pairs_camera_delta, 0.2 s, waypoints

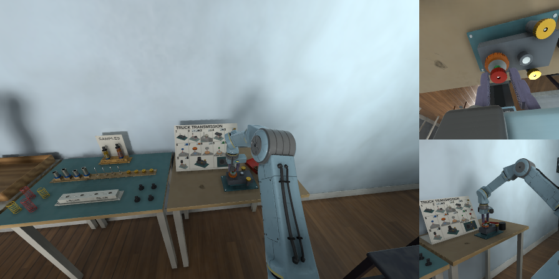R 118 166 849, 0 86 51, 99 -6 10, 33. Camera 1487, 0 -86 -51

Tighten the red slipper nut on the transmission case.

position x=+2 y=+4 z=-6 rotation rx=+0.0 ry=-24.1 rz=-14.2
